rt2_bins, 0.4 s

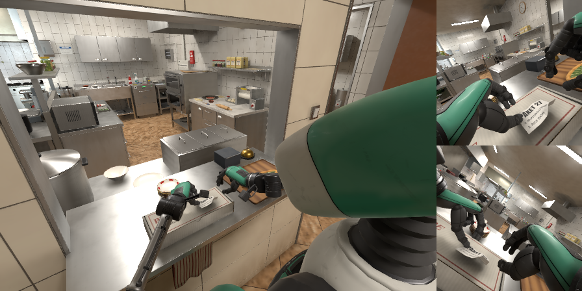R 490 -130 138, 55 14 -82, 82 8 57, 19, tips 20 28 125, 24 62 125, 6 63 125, -10 40 66, -22 38 59. L 545 -30 90, 22 -50 -84, -87 29 -40, 21, tips 23 -27 126, 24 -63 125, 7 -63 126, -10 -40 66, -21 -39 60. Base. Camera -13 246 606, 74 -52 -42, -58 -82 0

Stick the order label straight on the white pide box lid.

0 120 92 145 135 157 136 211 131 130 129 128 128 128 128 128 128 128 128 128 128 128 128 128 127 122 128 128 128 207 123 126 126 128 128 128 128 128 128 128 128 128 128 128 128 128 128 128
